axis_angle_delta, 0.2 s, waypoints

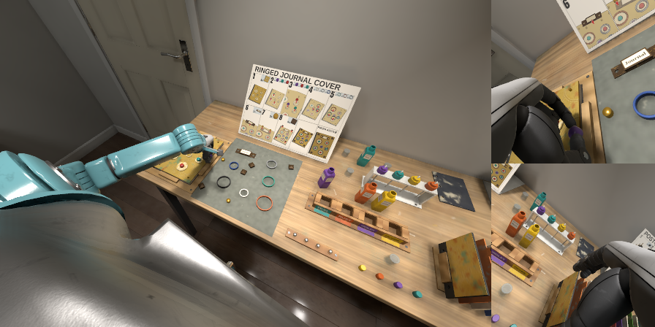R 400 -304 229, 0 0 -100, 100 0 0, 96, tips 15 -12 123, 21 106 124, 4 106 125. L 437 427 46, 0 0 -100, -85 -53 0, 4, tips 18 -33 106, 18 -59 108, 7 -45 63. Base. Head 34 51. Camera 117 42 598, 52 35 -78, 56 -83 0

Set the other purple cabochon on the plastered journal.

right position: 0.0 0.0 0.0; rotation: -0.36 -0.92 0.14 0.1
left position: -0.6 4.4 1.0; rotation: 0.00 0.00 -1.00 9.6; gripper: 0.0; thumb: 0.0 -0.3 -0.2; index: 0.1 0.6 -0.3; middle: 0.0 0.0 0.0
base: 0.0 0.0 0.0
head: -0.6 0.0
